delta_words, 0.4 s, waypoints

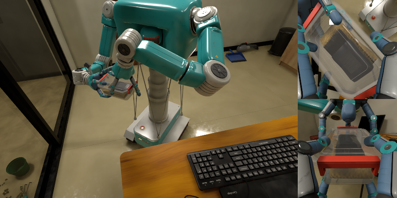R -188 434 576, 87 -10 -49, -27 74 -62, 78, tips 0 -46 122, 46 0 123, 0 46 123, -45 0 123. L -136 404 544, -30 92 26, 49 -8 87, 101, tips 0 58 125, 89 0 115, 0 -57 126, -91 0 113. Camera 565, -3 67 74, 100 4 0

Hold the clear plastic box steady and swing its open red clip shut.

R left 5 up 3 away 1 tipaway 0 close 15t500526494i458500485m497458485r542506485 L right 7 down 9 near 2 tipnear 4 cw 1 tipright 9 open 13t500506499i500500499m500495498r503500502
